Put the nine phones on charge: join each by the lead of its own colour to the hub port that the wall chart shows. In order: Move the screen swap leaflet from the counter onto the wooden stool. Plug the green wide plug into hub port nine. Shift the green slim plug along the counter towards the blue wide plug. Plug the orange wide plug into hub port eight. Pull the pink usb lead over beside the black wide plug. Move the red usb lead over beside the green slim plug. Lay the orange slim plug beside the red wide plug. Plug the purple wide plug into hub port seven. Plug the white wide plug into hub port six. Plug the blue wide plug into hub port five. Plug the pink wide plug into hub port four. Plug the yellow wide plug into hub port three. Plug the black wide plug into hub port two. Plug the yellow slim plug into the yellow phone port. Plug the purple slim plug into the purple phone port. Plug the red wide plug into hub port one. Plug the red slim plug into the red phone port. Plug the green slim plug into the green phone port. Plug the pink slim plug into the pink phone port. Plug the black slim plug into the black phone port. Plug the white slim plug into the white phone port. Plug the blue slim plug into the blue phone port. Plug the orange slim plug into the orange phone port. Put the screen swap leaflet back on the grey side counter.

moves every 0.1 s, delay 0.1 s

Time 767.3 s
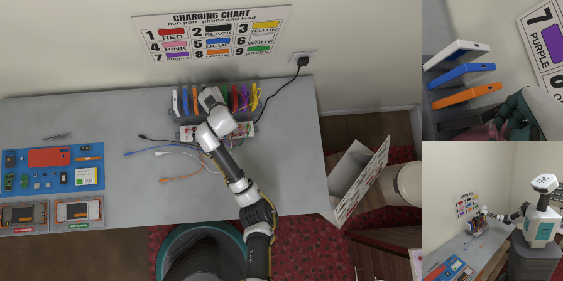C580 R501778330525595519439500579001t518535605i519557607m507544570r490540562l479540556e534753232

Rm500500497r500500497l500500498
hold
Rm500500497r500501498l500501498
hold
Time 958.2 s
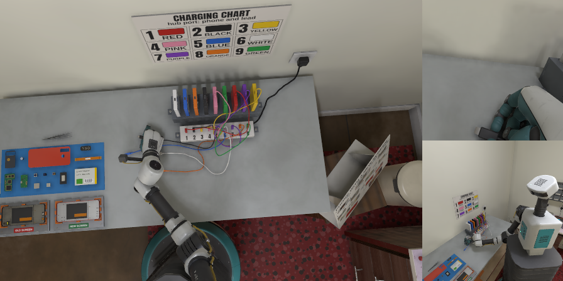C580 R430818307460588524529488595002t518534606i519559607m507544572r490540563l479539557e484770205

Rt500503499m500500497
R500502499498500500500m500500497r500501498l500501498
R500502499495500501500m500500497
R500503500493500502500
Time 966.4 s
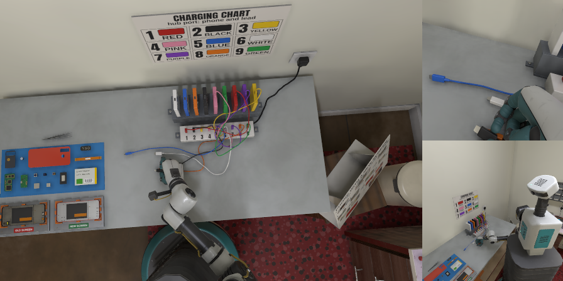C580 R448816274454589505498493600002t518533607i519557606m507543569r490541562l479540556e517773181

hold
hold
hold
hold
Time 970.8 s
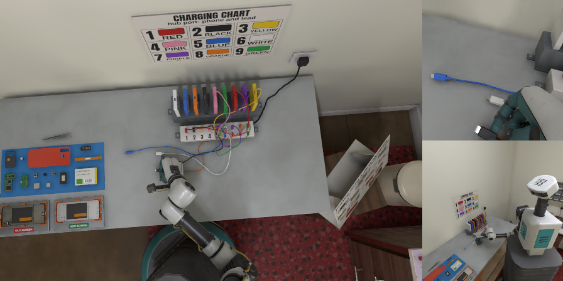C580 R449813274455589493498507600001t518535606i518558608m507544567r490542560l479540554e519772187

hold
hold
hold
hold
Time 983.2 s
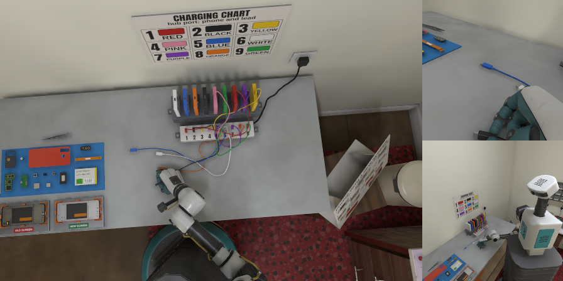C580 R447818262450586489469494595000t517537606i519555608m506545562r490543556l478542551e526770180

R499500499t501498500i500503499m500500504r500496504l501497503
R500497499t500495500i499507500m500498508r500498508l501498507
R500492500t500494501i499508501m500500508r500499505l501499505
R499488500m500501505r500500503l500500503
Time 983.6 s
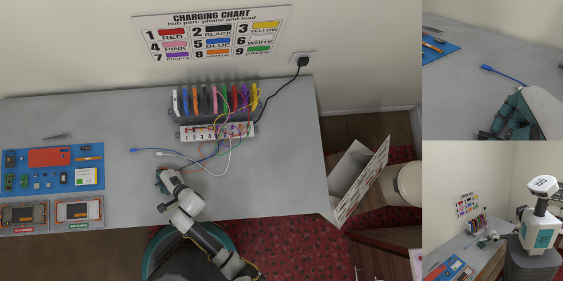C580 R447817262450586490470493595003t518534606i518560607m506543569r490540562l479539556e526770179

R499485500t500498500i500502500m500501503r500500502l500500502
R499483499m500500502
R499482499r500500502l500500502
R499487500r500500502
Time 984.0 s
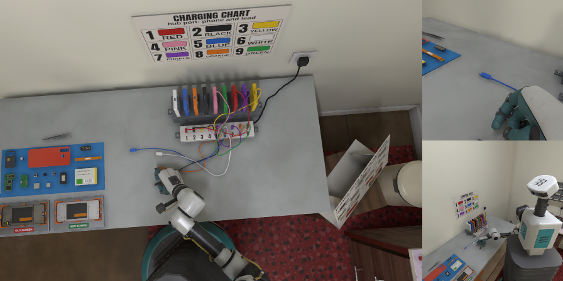C580 R447809262450586490470493595008t518531606i518563608m506544573r490540565l478539559e529769180

Rm500499501
hold
hold
hold
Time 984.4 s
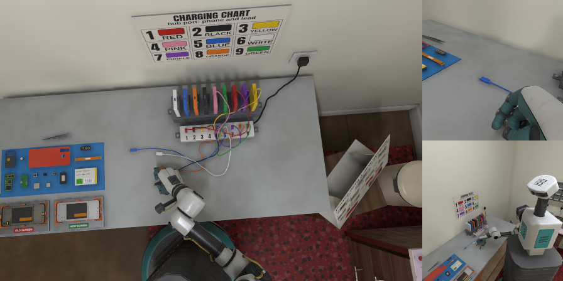C580 R447807262450586490470493595007t518531606i518563608m506543574r490540566l478539559e529769181

hold
hold
Rt500499501i499501502
Rt501494509i498509511
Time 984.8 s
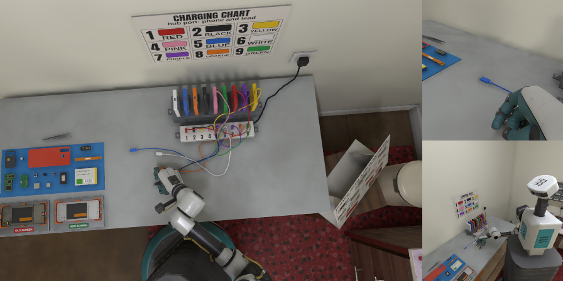C580 R447807262450586490470493595008t518531606i518563608m506543574r490540566l478539559e529769181

Rt501481517i497525517
Rt500468516i497534513
Rt498467509i500528505
Rt498477501i501516499
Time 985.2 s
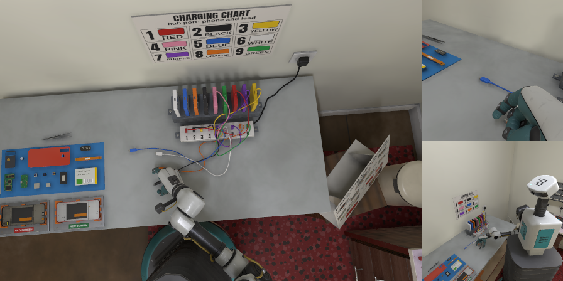C580 R447807262450586490470493595048t518506624i514594626m506543574r490540566l478539559e529769181

Rt497488498i501507498
hold
Rt499497499
hold
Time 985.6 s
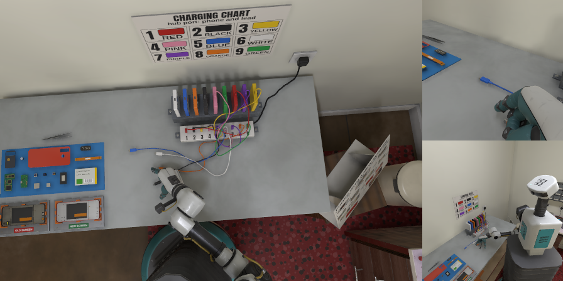C580 R447807262450586490470493595069t515489623i515601625m506543574r490540566l478539559e529769181

hold
hold
hold
hold
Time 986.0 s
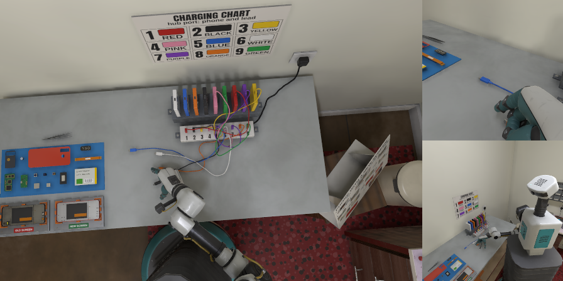C580 R447807262450586490470493595069t515488623i515601625m506543574r490540566l478539559e529769181

hold
hold
hold
hold
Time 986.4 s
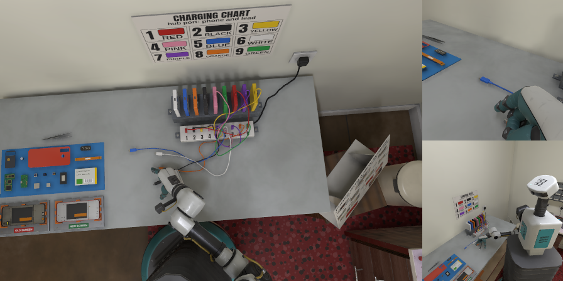C580 R447807262450586490470493595069t515488623i515601625m506543574r490540566l478539559e529769181

hold
hold
hold
hold
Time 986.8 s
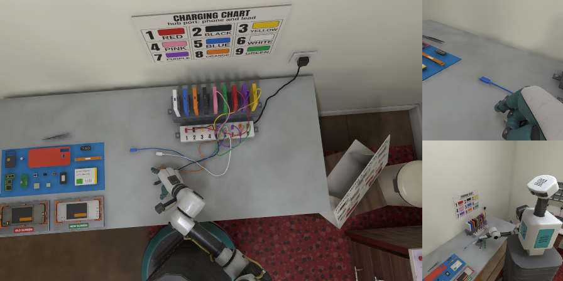C580 R447807262450586490470493595069t515488623i515601625m506543574r490540566l478539559e529769181

hold
hold
hold
hold
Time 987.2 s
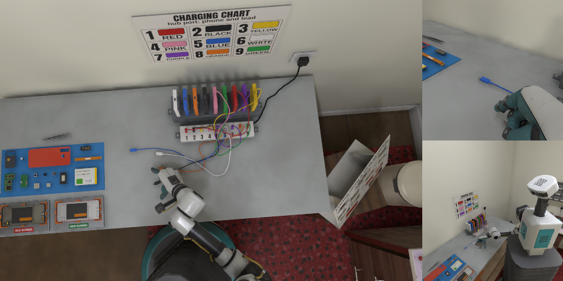C580 R447807262450586490470493595069t515488623i515601625m506543574r490540566l478539559e529769181

hold
hold
hold
hold
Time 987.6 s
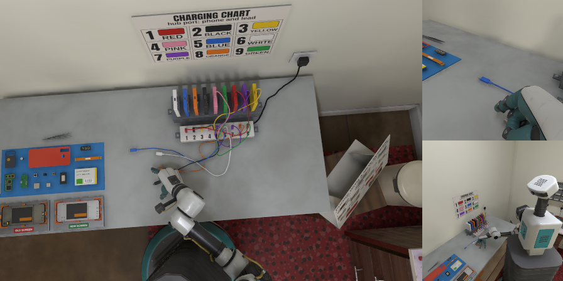C580 R447807262450586490470493595069t515488623i515601625m506543574r490540566l478539559e529769181

hold
Rt500516501i500490500
Rt500517501i500489500
Rt500515501i500490500
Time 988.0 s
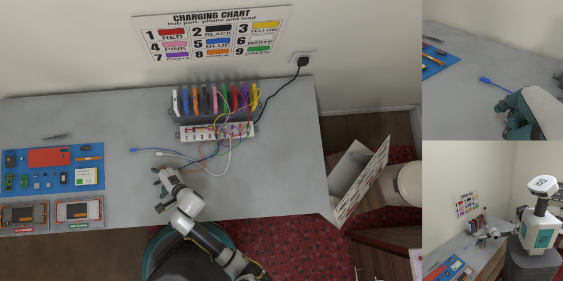C580 R447807262450586490470493595058t515496624i515596626m506543574r490540566l478539559e529769181

Rt500513500i500490499
Rt500515500i500488500
Rt500514500i500488500
Rt500511500i500488500
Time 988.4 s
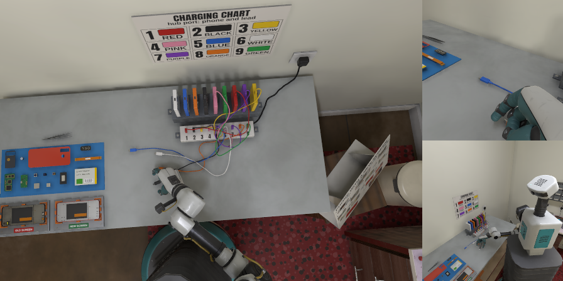C580 R447807262450586490470493595033t515514624i515581625m506543574r490540566l478539559e529769181

Rt500509500i500488500
Rt500508500i500488500
Rt500507500i500495500
Rt500503500i500496500
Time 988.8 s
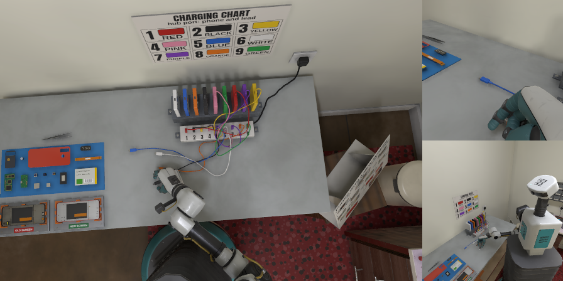C580 R447807262450586490470493595015t515526624i515567626m506543574r490540566l478539559e529769181

Rt500500499i500497500
Rt501507498i501490498m500500499r500500499l501500499
Rt500503499i500496499m500501500r499500500l501500500
Rt501510498i501491497m500500498r500500498l500500498
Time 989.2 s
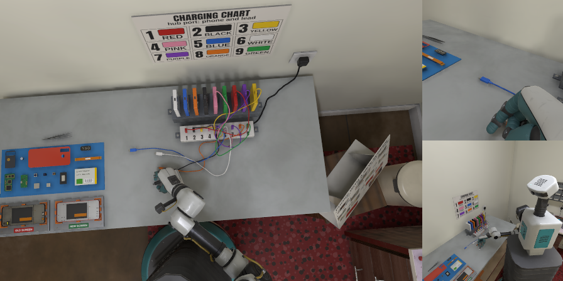C580 R447807262450586490470493595006t516530623i516560625m506543574r490540566l479539559e529769181

Rt499497501i499505501m500500501r500500501l500500501
Rr500500501
hold
Rt500498501
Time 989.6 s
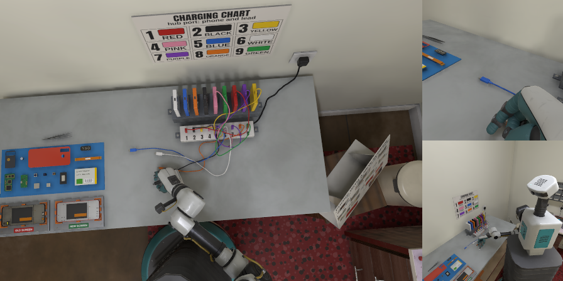C580 R447807262450586490470493595008t515530624i515563625m506543574r490540566l479539560e529769181

R500503500498499501500
R500506502493497503500
R501508504489495505500
R501509505487494505500
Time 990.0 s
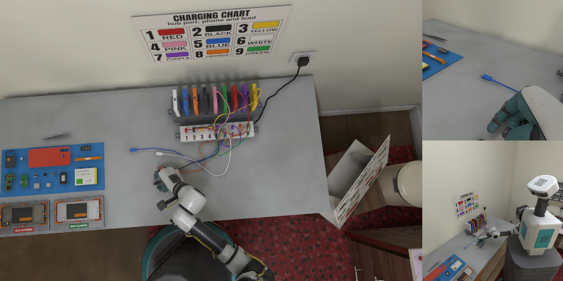C580 R447809262448584483467498594010t515529625i515564625m506543574r490540566l479539560e531768184

R501510503489495504500
R500510501494497502500
R500510500
R500510499
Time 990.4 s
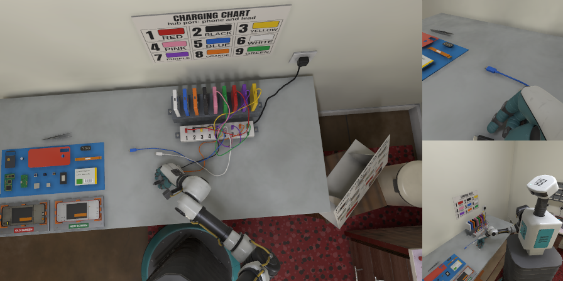C580 R447813263445578470461508592010t515529625i515564625m506543574r490540566l479539560e535765193

R499508499
R499505500
hold
Ri499502501
Ri499503501
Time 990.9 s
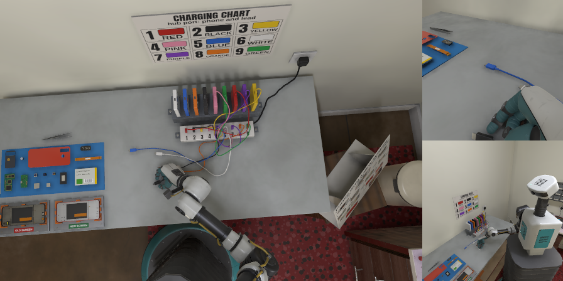C580 R447814263445578470461508592009t515529625i516562625m506543574r490540566l479539560e534765193

R500503499502500500500
R500504498506500502500i499504501
R500504498508500503500i499505501
hold
Rt499506500i500496500
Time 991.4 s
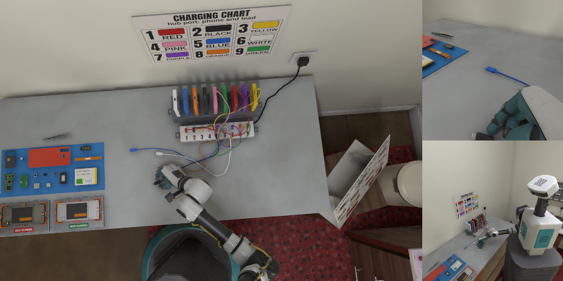C580 R447814263443578476461500592009t516529625i515563625m506543574r490540566l479539560e535765190

R499503499500500500500
Ri501493500
Rt499506500i501494500
Rt498506500i501494500
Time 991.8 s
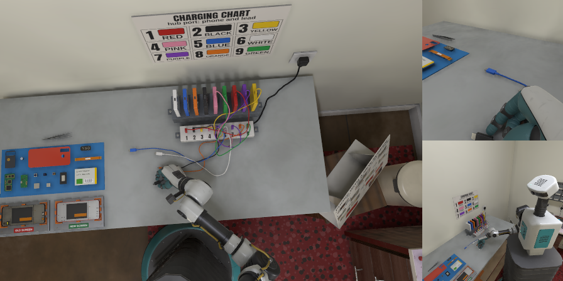C580 R447814263442578477461499592004t517533625i516560626m506543574r490540566l479539560e535765190

R499503500t498507499i501493499
Rt498506498
Rt499515494i502488495m500500497r500500498l500500498
Rt500523490i503482491r500500497l501500497
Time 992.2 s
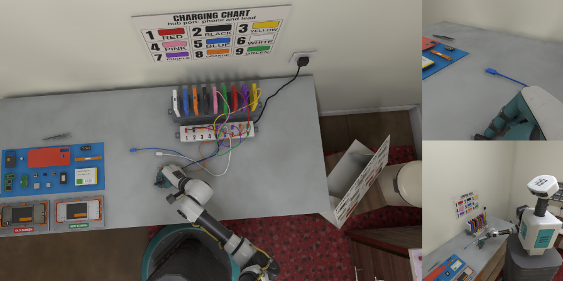C580 R447814263442578476461499592000t517535626i517554626m506543574r490540566l479539560e535765190

Rt501525489i504480490m500500497
Rt500523490m500500497r500500497l501501497
Rt501522491i502479490m500500497r500500497
Rm500500497l500500498
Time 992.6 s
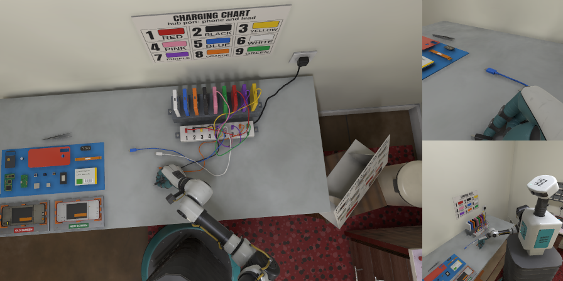C580 R447815263442578476461499592000t517538624i516553625m506543571r490540563l479539557e535765190

Rm500500497r500500497l500500498
hold
Rm500500497r500501497l500501498
hold
Rm500500497r500501498l500501498
hold
R500501499
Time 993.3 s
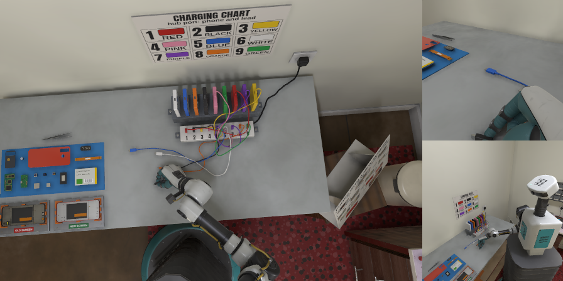C580 R447815263442578477461499592000t517537624i516553625m507544564r490541558l478541552e535765190

R500498499m500501499r500501499l500501499
R499494499t501520492i504482492
R499490500t501513495i502488495m500501499
R499488500t501510497i502491497r499501499
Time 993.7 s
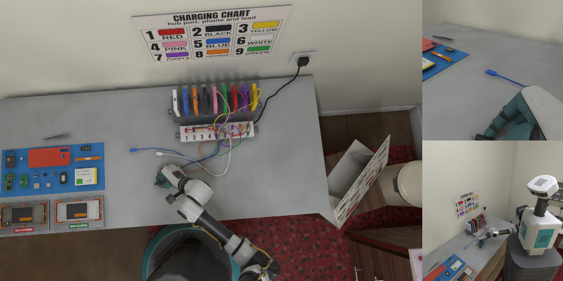C580 R447813263443578477461499592000t516537624i516554625m507545563r490542557l478542551e535765190

R499486500
R499489500
R499495499
hold
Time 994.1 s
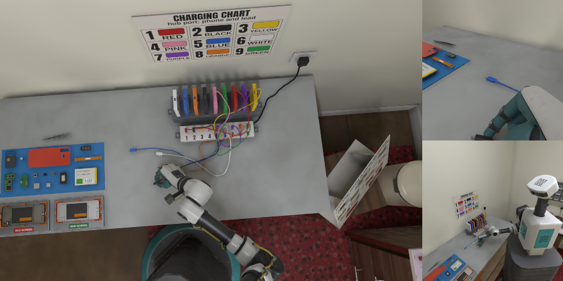C580 R447808263443579477461499592000t516537624i517554625m507545563r490543556l478542551e538763191

hold
hold
R499494500
R499487500
R499480500
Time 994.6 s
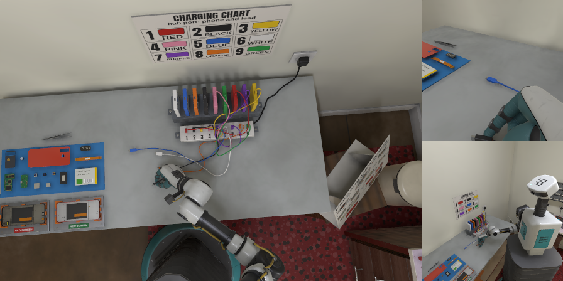C580 R447807263442578477461499592000t516537624i517554625m507545563r490543556l478542551e538763192

R499477500501500500500
R499478501507498501500
R498481503513495502500
R495481513519489500500
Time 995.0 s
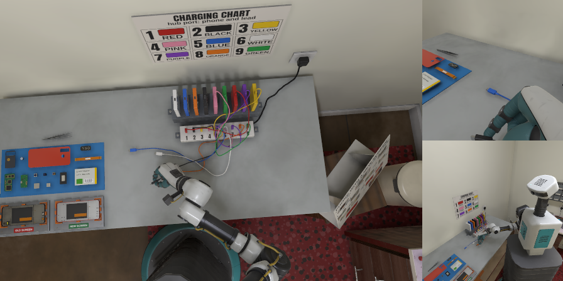C580 R447797264442579481459493591000t516537624i517554625m507545563r490543556l478542551e544759195

R493480523521485496500t503511496
R492480530519484493500
R493482530515485491500
R494486524510488492500
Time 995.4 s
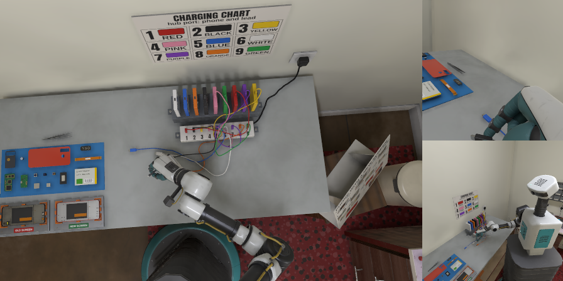C580 R445789272449586491443474578000t517537624i517554625m507545563r490543556l478542551e544756204

R496491516507491494500
R498496508
hold
hold
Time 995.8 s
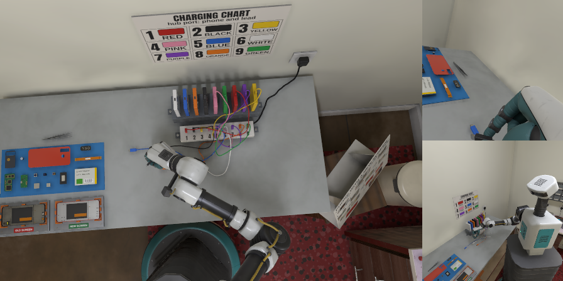C580 R444785280458591495431472566000t517537624i517554625m507545563r490543556l478542551e541753213

R499500499
B500500499
B497503489
B491509472
B486514456
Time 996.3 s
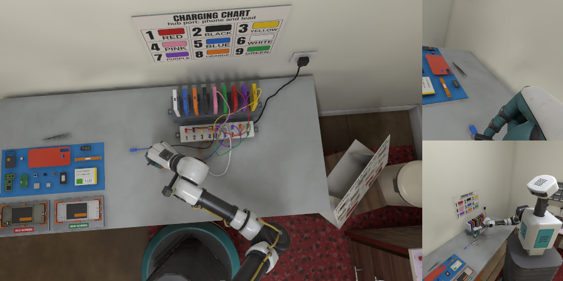C580 R446785280458590495432472568000t517537624i517554625m507545563r490543556l478542551e542753212

B484515450
B486513455
B491509470
R499503503500500499500 B497504488
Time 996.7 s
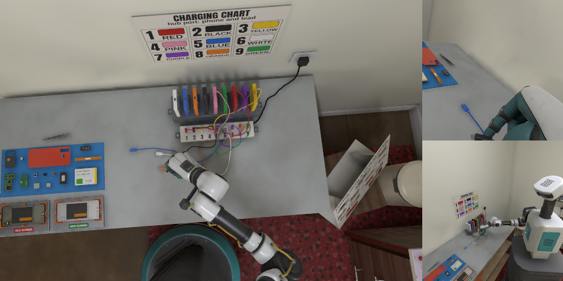C580 R464784272457590501442471576000t517537624i517554625m507545563r490543556l478542551e550754192

hold
hold
hold
hold
